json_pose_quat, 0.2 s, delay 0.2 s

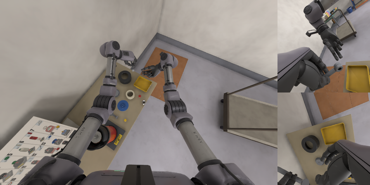R 631 -25 287, -10 99 -14, 12 -13 -98, 36, tips 15 21 124, 23 73 125, 5 72 125, -11 40 67, -27 38 59. L 668 64 322, 15 -14 -98, -18 97 -16, 7, tips 16 -35 124, 21 -57 126, 5 -57 125, -12 -43 56, -28 -40 51. Base. Camera 215 1 924, 35 1 -94, 2 -100 0
{"right": {"position": [0.631, -0.025, 0.287], "rotation": [0.656, -0.751, -0.078, -0.004], "gripper": 0.036, "thumb": [0.015, 0.021, 0.124], "index": [0.023, 0.073, 0.125], "middle": [0.005, 0.072, 0.125], "ring": [-0.011, 0.040, 0.067], "little": [-0.027, 0.038, 0.059]}, "left": {"position": [0.668, 0.064, 0.322], "rotation": [0.068, -0.097, 0.990, -0.077], "gripper": 0.007, "thumb": [0.016, -0.035, 0.124], "index": [0.021, -0.057, 0.126], "middle": [0.005, -0.057, 0.125], "ring": [-0.012, -0.043, 0.056], "little": [-0.028, -0.040, 0.051]}, "base": [0.000, 0.000, 0.000]}

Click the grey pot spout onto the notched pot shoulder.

{"right": {"ring": [-0.011, 0.041, 0.066]}, "left": {"position": [0.665, 0.042, 0.295], "rotation": [0.061, -0.056, 0.994, -0.071], "gripper": 0.000, "thumb": [0.018, -0.048, 0.120], "index": [0.020, -0.049, 0.123], "middle": [0.005, -0.053, 0.122], "little": [-0.027, -0.040, 0.051]}}
